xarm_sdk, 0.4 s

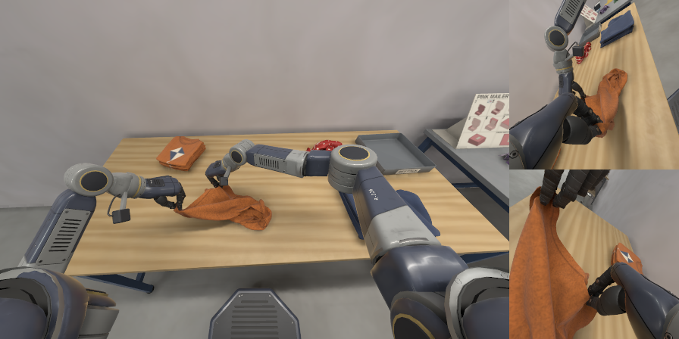R 528 151 928, 1 0 -100, 30 96 0, 0, tips 14 39 125, 24 49 125, 7 51 126, -10 43 56, -22 42 51. L 387 253 1010, 0 0 -100, -57 82 0, 0, tips 15 -42 125, 24 -50 126, 6 -47 126, -10 -43 56, -22 -42 51. Base. Head 0 49. Camera 112 2 1504, 66 0 -75, 0 -100 0
right.set_servo_cartesian([527.6, 150.6, 927.5, 179.9, 0.4, 162.8])
right.set_gripper_position(0)
right.move_thumb(14.3, 38.8, 125.1)
right.move_index(24.3, 49.2, 125.4)
right.move_middle(6.5, 50.8, 125.5)
right.move_ring(-10.1, 42.7, 55.7)
right.move_little(-21.9, 41.7, 50.7)
left.set_servo_cartesian([387.3, 252.7, 1009.6, 179.9, 0.0, -145.3])
left.set_gripper_position(0)
left.move_thumb(15.0, -41.6, 124.8)
left.move_index(24.2, -49.5, 125.5)
left.move_middle(6.1, -47.1, 125.5)
left.move_ring(-10.2, -43.1, 55.9)
left.move_little(-22.0, -41.5, 50.7)
base.move(0.0, 0.0, 0.0)
head.move(-0.1, 48.7)

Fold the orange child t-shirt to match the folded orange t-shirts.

right.set_servo_cartesian([533.7, 105.7, 972.1, 179.9, 0.2, 157.5])
right.move_thumb(21.4, 82.6, 99.7)
right.move_index(16.7, 28.2, 114.7)
right.move_middle(3.7, 30.8, 113.1)
right.move_ring(-10.6, 42.3, 56.0)
right.move_little(-21.4, 41.5, 51.0)
left.set_servo_cartesian([418.8, 262.1, 1031.3, 179.9, 0.0, -145.2])
left.move_thumb(21.4, -83.3, 99.3)
left.move_index(17.0, -28.0, 114.3)
left.move_middle(3.3, -27.6, 112.2)
left.move_ring(-10.7, -42.6, 55.4)
left.move_little(-21.5, -41.3, 51.1)
base.move(0.0, -0.1, 0.0)
head.move(0.1, 48.8)
